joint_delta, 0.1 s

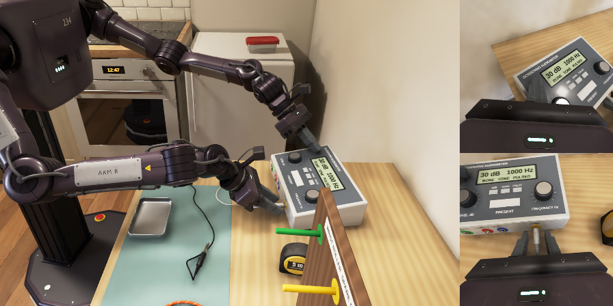R joints 42 26 -33 71 -36 -36 -128, 737 -163 28, 71 23 -67, 31 -95 0, 34. L joints 64 1 -37 34 -28 -32 -141, 826 29 84, 71 -29 -64, -39 -92 -1, 0. Torso joints 664. Camera 754 -767 581, -17 81 -56, 98 21 0

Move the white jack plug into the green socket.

R501499500497500500500466 L504494500482500504496501
